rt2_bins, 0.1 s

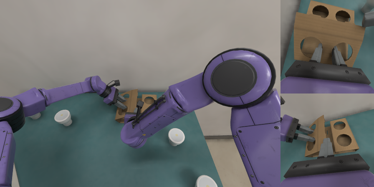R 498 24 111, 85 -1 -53, -3 -100 -3, 0. L 585 103 55, -1 -66 -75, -100 3 0, 34. Base. Camera 129 1 641, 68 1 -73, 2 -100 0

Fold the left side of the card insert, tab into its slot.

0 127 129 121 128 128 127 255 128 128 128 128 128 128 189 128 128 128
